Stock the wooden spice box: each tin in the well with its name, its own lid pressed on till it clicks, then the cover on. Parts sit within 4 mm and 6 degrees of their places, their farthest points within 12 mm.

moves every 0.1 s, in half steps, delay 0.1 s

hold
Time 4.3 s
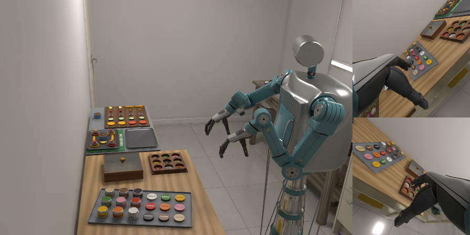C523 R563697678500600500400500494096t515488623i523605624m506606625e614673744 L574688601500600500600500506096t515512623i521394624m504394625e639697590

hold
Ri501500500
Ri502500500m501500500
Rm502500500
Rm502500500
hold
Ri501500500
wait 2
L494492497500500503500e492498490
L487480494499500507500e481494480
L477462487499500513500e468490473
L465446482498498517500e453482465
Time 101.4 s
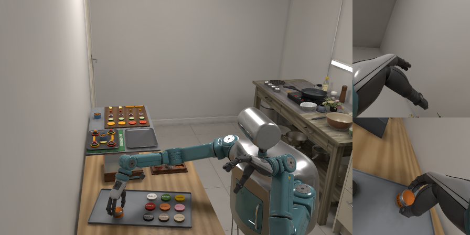C523 R441754577500600500453500412057t515511624i524583625m506583625e504718643 L552648484425546452537589527096t515512623i521394624m504394625e594698462

hold
hold
Rt500502500i500497500m500497500
Rt500508500i500491500m500491500
Rt500512500i500488500m500488500
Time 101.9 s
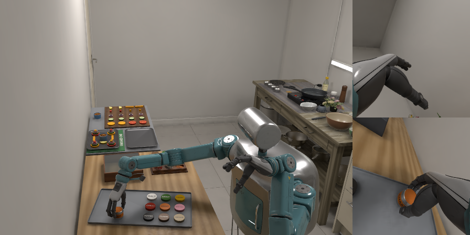C523 R441755577500600500453500412056t515511624i524582625m506582625e504719643 L552647484425546452537589527096t515512623i521394624m504394625e594698462

Rt500511500i500490500m500493500
Rt500500499i499500500m500499500
Rt501508498i499498499m500497498
Rt501516497i499494498m500493497
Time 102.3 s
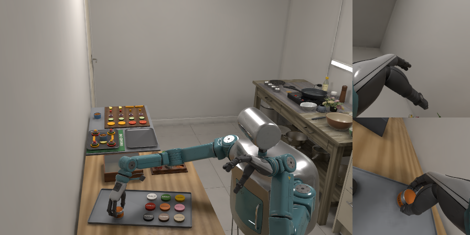C523 R441755577500600500453500412045t515515625i524575626m506575626e504719643 L552647484425546452537589527096t515512623i521394624m504394625e594698462

Rt502521496i499491498m500491497
R501496501
R503480503i499490499m500490498
R505462510
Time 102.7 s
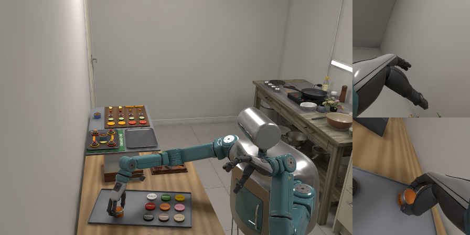C523 R441755577500600500453500412043t515517624i524575625m506575625e504719644 L552648484425546452537589527096t515512623i521394624m504394625e594698462

R517444529
R532438551
R545448573500498500500
R554464584
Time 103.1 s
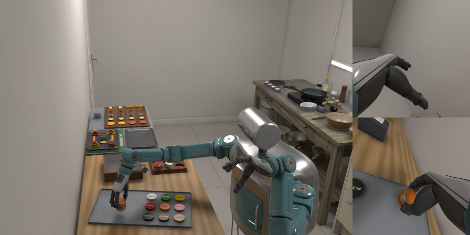C523 R444744583500600500453500412043t515517624i524575625m506575625e505716651 L552648484425546452537589527096t515512623i521394624m504394625e594698462

R557478592
R558488593501498499500
R558496593500496497500
R558498593e562470602
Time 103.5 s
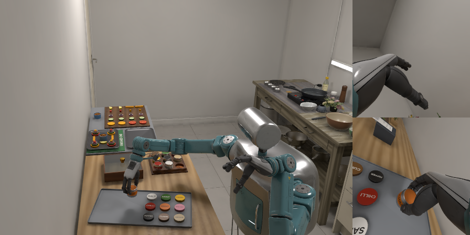C523 R456739601499600500454500411043t515517624i524575625m506575625e512715671 L552647484425546452537589527096t515512623i521394624m504394625e594698462

R559500596
R559500596500498500500
R558502593
R557500592501498499500
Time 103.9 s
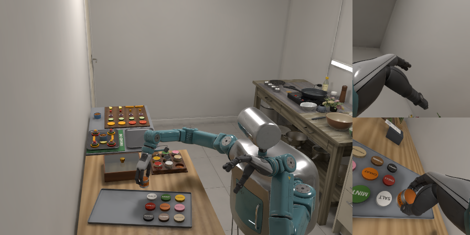C523 R468739621499600500455500411043t515517624i524575625m506575625e527706693 L552647484425546452537589527096t515512623i521394624m504394625e594698462

R558498591500496497500e592376551
R558498593e592388532
R557500595
R557500595500498500500
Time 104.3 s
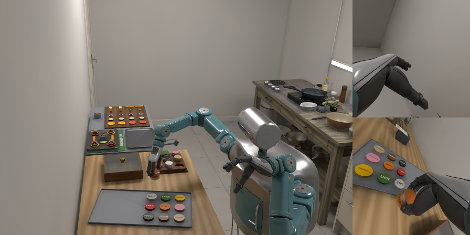C523 R481739640500600500457500410043t515517624i524575625m506575625e546682704 L552648484425546452537589527096t515512623i521394624m504394625e594698462

R557500595
R558500593501498499500
R558500593501498499500
R557500592501496499500
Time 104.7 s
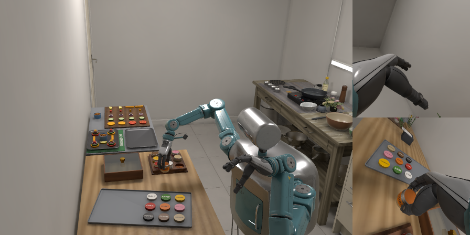C523 R494739663499600500458499409043t515517624i524575625m506575625e569672708 L552647484425546452537589527096t515512623i521394624m504394625e594698462

R557502592
R555502588
R548504578501498499500
R539506565
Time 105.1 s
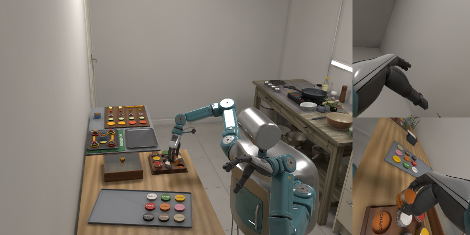C523 R506739682499600500459499409043t515517624i524575625m506575625e582673708 L552647484425546452537589527096t515512623i521394624m504394625e594698462

R528508547
R518508530
R509504514
hold
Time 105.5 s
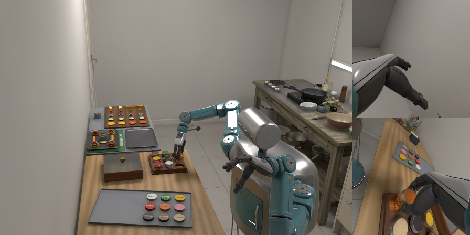C523 R512741690500600500460500408043t515517624i524575625m506575625e586674708 L552647484425546452537589527096t515512623i521394624m504394625e594698462

hold
R499516499t500520497m500490497e492498500
R499532499
R499540499
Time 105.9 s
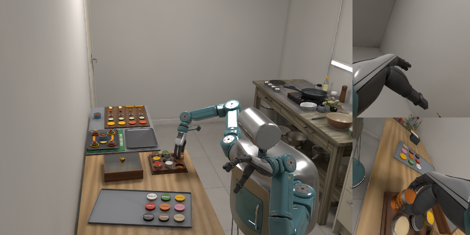C523 R512743691500600500460500408043t515517624i524575625m506575625e585674708 L552647484425546452537589527096t515512623i521394624m504394625e594698462

R499538499
R500532500
R500528500
R500524500
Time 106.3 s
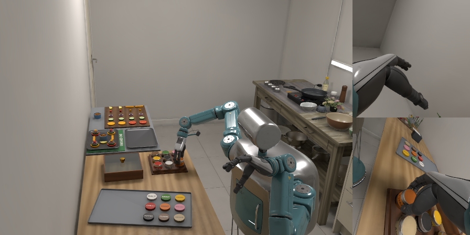C523 R512751691500600500460500408043t514517624i524575625m506575625e583677709 L552647484425546452537589527096t515512623i521394624m504394625e594698462

R500520500
R500512500
Rt502520496
hold
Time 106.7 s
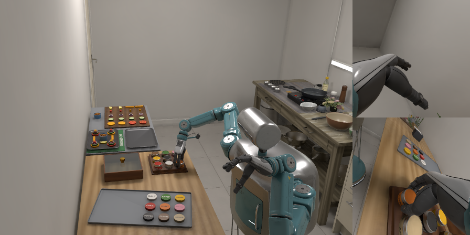C523 R512754691500600500460500408043t514517624i524574625m506575625e583678709 L552647484425546452537589527096t515512623i521394624m504394625e594698462

hold
Rt501510499i499495499m500495499
Rt499500500i500499500m500500501
Rt500499500i500501500m500501500
Rt500499500i500502500m500502500
Rt500499500i500503500m500502499
Rt500498500i500503500m500503500
Rt500495500i500505500m500505500
Rt501497500
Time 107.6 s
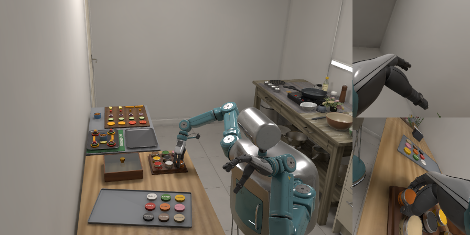C523 R512754691500600500460500408050t514514625i524578626m507578625e583678709 L552648484425546452537589527096t515512623i521394624m504394625e594698462

hold
hold
R500490500t500498500i499503500m500503500
R500470500
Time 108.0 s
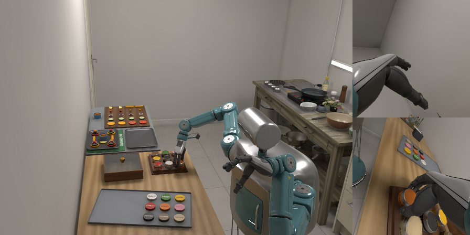C523 R512754691500600500460500408056t515511625i524582626m507582626e583678709 L552647484425546452537589527096t515512623i521394624m504394625e594698462

R500442500
R500418500i500501500
R496414478500498500500e515486495
R491430441500496500500e506490497
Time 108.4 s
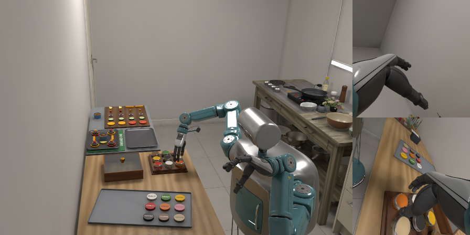C523 R511739689500600500461500408060t515509625i524584626m507584626e586674708 L552647484425546452537589527096t515512623i521394624m504394625e594698462

R491456435
R497482465
R500496492
hold
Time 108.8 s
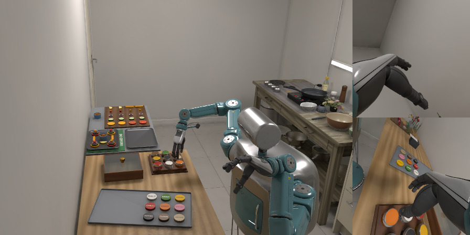C523 R510733681500600501462501408060t515509625i524584626m507584626e586673707 L552648484425546452537589527096t515512623i521394624m504394625e594698462

hold
Re500514503
Re502534510
Re505548513
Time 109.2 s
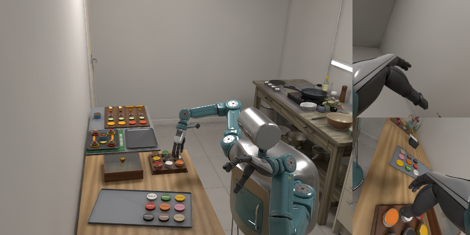C523 R510733681500600500462500408060t515509625i524584626m507584626e586674708 L552648484425546452537589527096t515512623i521394624m504394625e594698462

Re502556513
Re499560510
Re495560509
Re493560507
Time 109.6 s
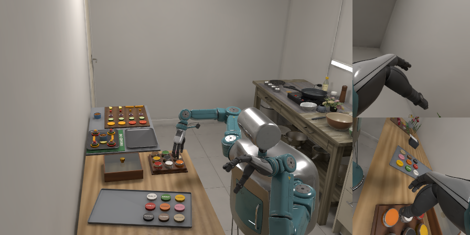C523 R510733681500600500462500408060t515509625i524584626m507584626e587685710 L552648484425546452537589527096t515512623i521394624m504394625e594698462

Re493556505
R500500500e490556502
Re484556499
hold
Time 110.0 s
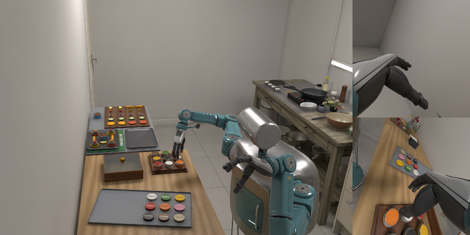C523 R510733681500600500462500408060t515509625i524584626m507584626e585697711 L552648484425546452537589527096t515512623i521394624m504394625e594698462

hold
hold
hold
hold
R498500482
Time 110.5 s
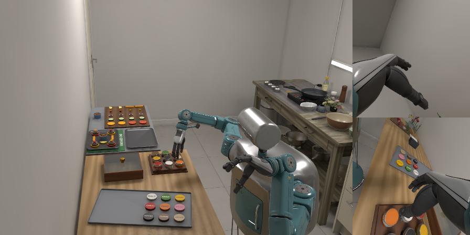C523 R510733681500600500462500408060t515509625i524584626m507584626e584701711 L552647484425546452537589527096t515512623i521394624m504394625e594698462

R494500459500498500500e483504501
R491500432499496499500
R487500413499496499500
R487500402500496500500
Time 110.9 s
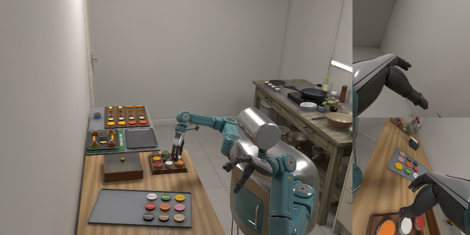C523 R508733668501600500464500407060t515509625i524584626m507584626e579701712 L552647484425546452537589527096t515512623i521394624m504394625e594698462

R485500397499496501500
R485500395499496501500
R485500395499494501500
R485500395500494500500
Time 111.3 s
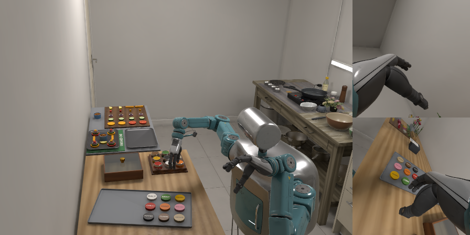C523 R505733648500600500466500406060t515509625i524584626m507584626e570698712 L552647484425546452537589527096t515512623i521394624m504394625e594698462

R485500395500496500500
R485500395499496501500
R485498395499496501500
R485500395497496500500
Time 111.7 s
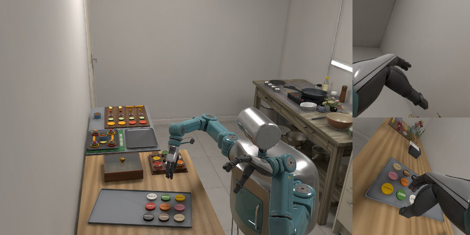C523 R502733623500600501470501405060t515509625i524584626m507584626e546695705 L552647484425546452537589527096t515512623i521394624m504394625e594698462

R485500395497496500500
R484504396500496500500
R484508396500494500500e410492429
R484516396e420490425
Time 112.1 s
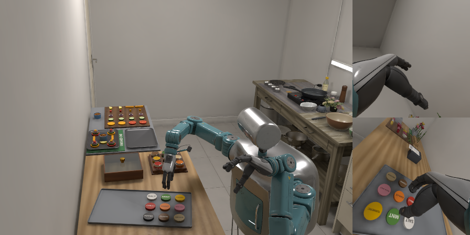C523 R499733604501600501473501404060t515509625i524584626m507584626e530695696 L552647484425546452537589527096t515512623i521394624m504394625e594698462

R485524400499496501500
R487540407499496501500
R488552418499496501500
R491560441
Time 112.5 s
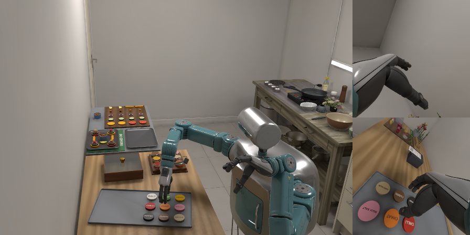C523 R496740583501600500476500403060t515509625i524584626m507584626e514694679 L552648484425546452537589527096t515512623i521394624m504394625e594698462

R494560465
R498548485
R498534496
R499518499
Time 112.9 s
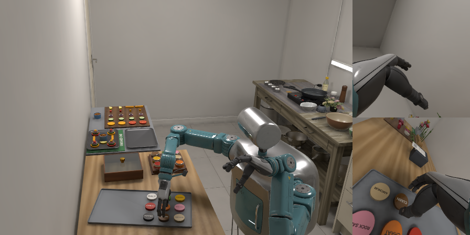C523 R495751576500600500477500403060t515509625i524584626m507584626e509699671 L552647484425546452537589527096t515512623i521394624m504394625e594698462

hold
hold
hold
R500516503500498500500t500501500m500499500
R500532503t501506500i500497500m500496500
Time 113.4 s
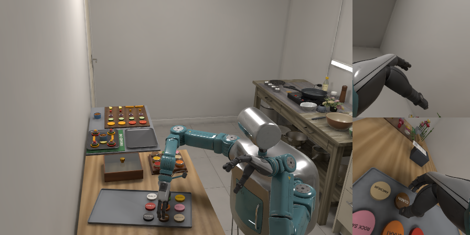C523 R495752576500600500477500403060t515509625i524584626m507584626e509700671 L552647484425546452537589527096t515512623i521394624m504394625e594698462

R499536501t500501500i500499500m500499500
R500530500t500507499i500496499m500496499
R500516500t500499500i500499500m500501500
hold
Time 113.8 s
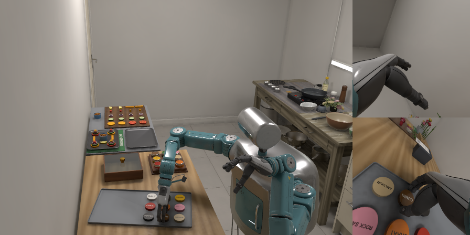C523 R495759576500600500477500403052t515514624i524581625m507581625e509703671 L552648484425546452537589527096t515512623i521394624m504394625e594698462

R500500500t500497500i500501500m500501500
Rt500506500i500494500m500494500
Rt500512500i500488500m500488500
Rm500488500
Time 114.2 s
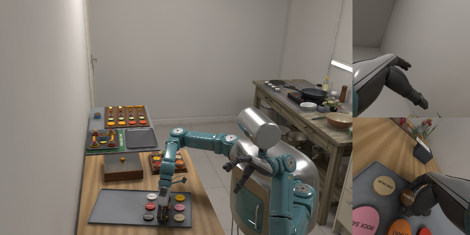C523 R495760576500600500477500403047t515516625i524577625m507577626e509703671 L552647484425546452537589527096t515512623i521394624m504394625e594698462

Rt500503499i500499499m500500499
Rt501511498i499499499m500499498
Rt502518497i499496499m500497498
R500490503t501516497m500494498
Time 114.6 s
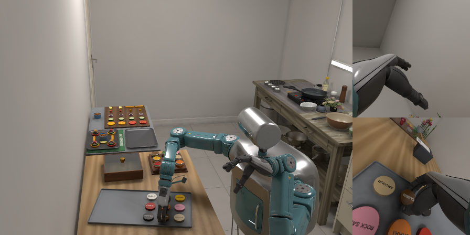C523 R495760576500600500477500403045t515518624i524578625m507578625e509703671 L552648484425546452537589527096t515512623i521394624m504394625e594698462

R499470507t501516497i499491499m499491498e502480507
R496452526500504500500
R490442556500508500500i499490498
R488446581500508500500i499490499
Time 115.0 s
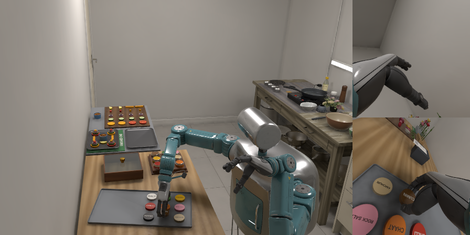C523 R494751582500600500475500403044t516518624i524577625m506577625e512698677 L552648484425546452537589527096t515512623i521394624m504394625e594698462

R485460600500510500500
R484478607501512499500
R483488611501512499500
R483494611500512500500
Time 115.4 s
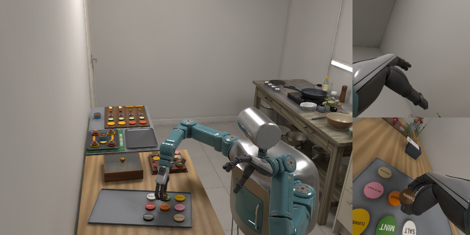C523 R491745601500600500468500405044t515518624i524577626m506577625e522697689 L552647484425546452537589527096t515512623i521394624m504394625e594698462

R483498611500512500500
R483500611501512499500
R481500613501512499500
R481500613501512501500e568500535
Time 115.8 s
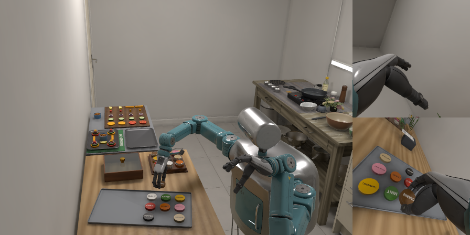C523 R487744628500600499459499409044t515518624i524577626m506577625e542695704 L552648484425546452537589527096t515512623i521394624m504394625e594698462

R483502611501512501500e562504527
R483500611500512500500e556504521
R483500611501512499500e548502516
R483500611501512499500
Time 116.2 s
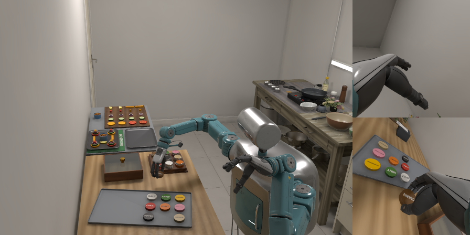C523 R483744652500600499451499413044t515518624i524577626m506577625e555696709 L552647484425546452537589527096t515512623i521394624m504394625e594698462

R483502611501512499500
R481502613501512501500
R481500613501512501500
R483500611501512499500
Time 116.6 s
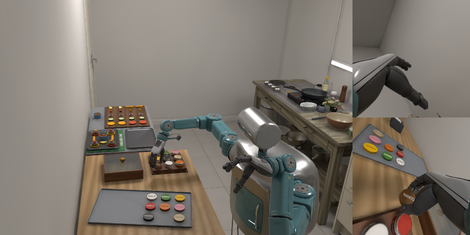C523 R480745675500600499444499417044t515518624i524577626m506577625e560696710 L552648484425546452537589527096t515512623i521394624m504394625e594698462

R483500611501514499500t500516497m501493498
R483500611501514501500e493508499
R484500610501512501500e484510497
R484500601501510499500
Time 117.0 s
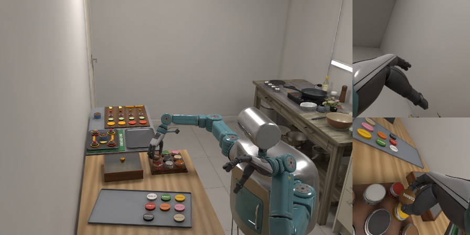C523 R477745696500600499437499422044t515518624i524577626m507577625e560697710 L552647484425546452537589527096t515512623i521394624m504394625e594698462

R486500587501510499500
R488500567501508501500
R492500547501506501500
R494500527
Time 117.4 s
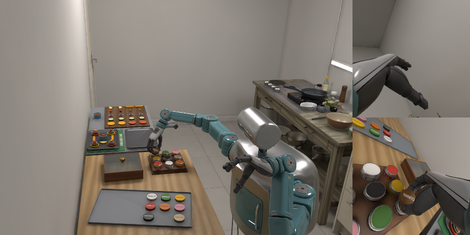C523 R474745714500600499432499427044t515518624i524577626m507577625e553697708 L552647484425546452537589527096t515512623i521394624m504394625e594698462

R496500513
hold
hold
hold
R507510504493502507500t502525494i498487497m500488497
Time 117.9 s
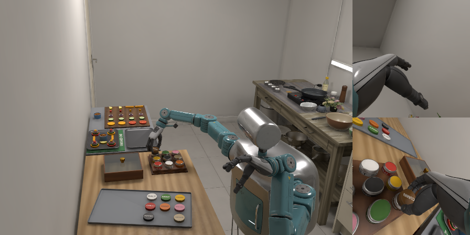C523 R474745716500600500432500427044t515518624i524577626m507577625e552697708 L552647484425546452537589527096t515512623i521394624m504394625e594698462

R513518506485502513500t503534490i498482496m499484496
R510518504488500511500i498481496m499483496
R503514500t504535490
R496510496t503533490i498482496
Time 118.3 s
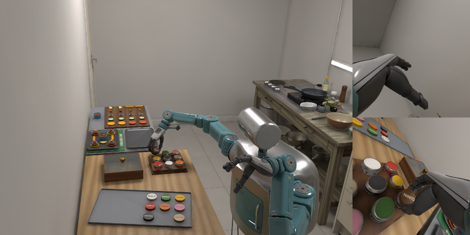C523 R475747716493600493432490428043t515518624i524576625m506576625e555698709 L552647484425546452537589527096t515512623i521394624m504394625e594698462

R494508495503500497500t503530492i498484497m500486496
R495508493510500492500t503526494i498487498m500488497
R497512494514500488500t503528492i498485497m500487496
R499516499511500491500t505541485i497478494m500480493
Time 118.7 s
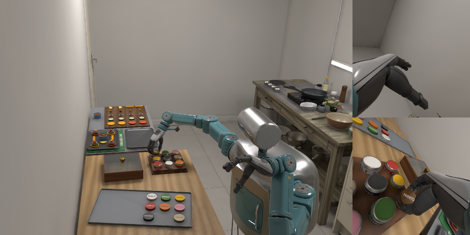C523 R474749715496600496432494427043t515518624i524576625m506576625e554698709 L552647484425546452537589527096t515512623i521394624m504394625e594698462

R501522501t505543484i498477494
R501528501501500499500t505545483i497476494m500478493
R502536504
R502536504
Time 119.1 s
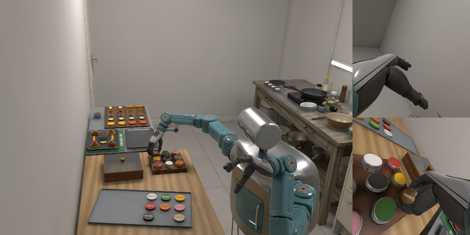C523 R474751715499600500431499427042t515518624i524575625m506575625e553698708 L553647484425546452537589527096t515512623i521394624m504394625e594698462

hold
hold
R503532503
hold
hold
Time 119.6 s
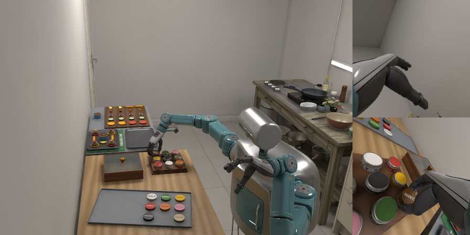C523 R474752715498600500431499427042t514518624i523575625m506575625e553698708 L553648483425546452537589527096t515512623i521394624m504394625e594698462

R502510504t504535489i499483496m499483495
R502494504t501513498i500494499m500494499
R501492501t500499500i499500500m501500500
Rt499499500i499501500m501501500
